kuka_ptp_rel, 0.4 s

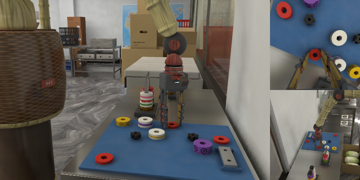R joints -20 48 38 68 0 25 -120, 608 213 30, 0 0 -100, -64 -77 0, 47. Torso joints 490. Base. Camera 935 -570 361, -51 82 -25, 85 53 0

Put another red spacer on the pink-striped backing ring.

PTP_REL {A1 -0.15, A2 -3.50, A3 0.24, A4 2.46, A5 0.07, A6 0.54, A7 0.34}
GRIP(38.0)
